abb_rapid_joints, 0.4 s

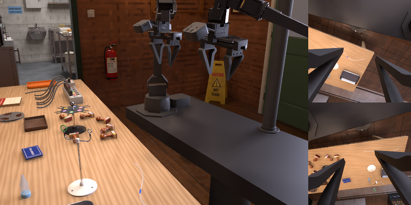R joints 61 9 59 -1 110 60, 252 -132 357, 3 3 -100, 0 100 3, 62. L joints 59 10 57 4 112 60, 251 128 362, -4 -6 -100, 1 100 -6, 66. Camera 805 669 528, -51 -80 -31, -84 54 0
T_ROB_R: MoveAbsJ [60.7,8.6,59.4,-0.6,110.0,60.2], vmax, fine, tool0;
T_ROB_R: g_MoveTo 62.0;
T_ROB_L: MoveAbsJ [58.8,9.9,56.6,4.2,111.7,59.6], vmax, fine, tool0;
T_ROB_L: g_MoveTo 66.0;

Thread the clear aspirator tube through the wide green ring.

T_ROB_R: MoveAbsJ [59.1,12.2,63.4,-2.2,98.2,48.0], vmax, fine, tool0;
T_ROB_R: g_MoveTo 54.1;
